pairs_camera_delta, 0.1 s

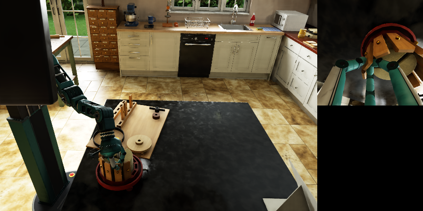R -188 268 1049, 16 82 55, -9 -55 83, 5, tips 0 -18 152, 6 4 149, -7 4 148. Base. Camera 952, 2 -85 -53

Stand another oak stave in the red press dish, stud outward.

position x=-1 y=+3 z=+2 rotation rx=-0.1 ry=+0.1 rz=+0.1 grip=+3 thumb thumb_x=+0 thumb_y=+36 thumb_z=-26 index index_x=-11 index_y=-21 index_z=-13 middle middle_x=+6 middle_y=-19 middle_z=-9 | base forward=+0 left=+0 turn_left=+0.0
